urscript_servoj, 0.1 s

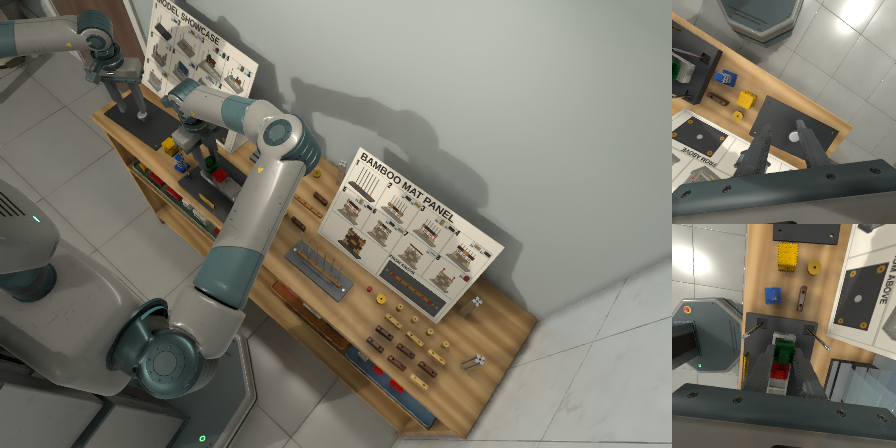R joints 104 -2 -111 89 -74 70 6, 549 123 89, 0 0 -100, 98 -18 0, 33. L joints 99 62 -98 108 -85 89 -105, 560 388 135, -1 0 -100, -50 87 0, 44. Torso joints 630. Base. Camera 73 -467 1141, 42 15 -89, 50 -86 9
servoj([1.8232, -0.0369, -1.9384, 1.5508, -1.2988, 1.2134, 0.0973]) # right
rq_move(189) # right
servoj([1.7346, 1.0838, -1.7023, 1.8802, -1.4914, 1.5589, -1.8277]) # left
rq_move(167) # left
set_torso([0.630])
set_base([0.000, 0.000, 0.0000])

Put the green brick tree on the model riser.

servoj([1.8198, -0.0374, -1.9411, 1.5513, -1.3039, 1.2093, 0.0989]) # right
rq_move(195) # right
set_base([0.000, 0.000, -0.0002])
